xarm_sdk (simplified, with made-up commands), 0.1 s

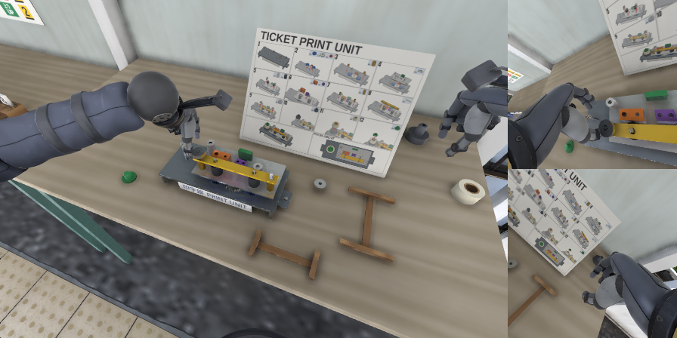R 469 -369 1053, 0 0 -100, 98 -18 0, 19, tips 15 23 125, 15 71 126, 6 43 74, -10 41 66, -21 39 60. L 561 139 964, 0 1 -100, -99 -11 0, 44, tips 9 -13 125, 24 -73 125, 7 -73 125, -10 -41 65, -21 -39 59. Base. Head 0 50. Camera 137 -10 1374, 64 1 -77, 0 -100 -1
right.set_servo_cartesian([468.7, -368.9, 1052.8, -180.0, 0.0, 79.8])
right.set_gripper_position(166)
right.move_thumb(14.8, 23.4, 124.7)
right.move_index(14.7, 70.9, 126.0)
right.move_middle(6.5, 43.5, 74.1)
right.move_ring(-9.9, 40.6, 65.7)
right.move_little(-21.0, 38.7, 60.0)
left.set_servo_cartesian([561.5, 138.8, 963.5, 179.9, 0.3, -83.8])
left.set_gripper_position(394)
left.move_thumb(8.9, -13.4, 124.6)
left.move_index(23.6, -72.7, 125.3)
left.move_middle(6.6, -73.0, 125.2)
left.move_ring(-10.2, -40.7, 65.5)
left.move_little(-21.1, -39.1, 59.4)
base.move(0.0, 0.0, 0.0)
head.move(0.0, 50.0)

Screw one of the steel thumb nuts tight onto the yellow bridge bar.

right.set_servo_cartesian([469.5, -369.8, 1052.0, -179.9, -0.1, 79.7])
right.set_gripper_position(163)
right.move_thumb(15.5, 22.9, 124.7)
right.move_index(14.6, 70.5, 125.9)
right.move_middle(6.4, 43.7, 74.5)
right.move_ring(-10.0, 41.5, 65.4)
right.move_little(-20.8, 38.6, 60.0)
left.set_servo_cartesian([569.6, 121.8, 964.3, 180.1, 0.2, -83.7])
left.set_gripper_position(309)
left.move_thumb(14.9, -23.6, 124.0)
left.move_index(23.5, -72.8, 125.3)
left.move_middle(6.7, -73.3, 125.1)
left.move_ring(-10.3, -40.9, 64.6)
left.move_little(-21.6, -38.8, 59.5)
base.move(0.1, 0.0, 0.0)
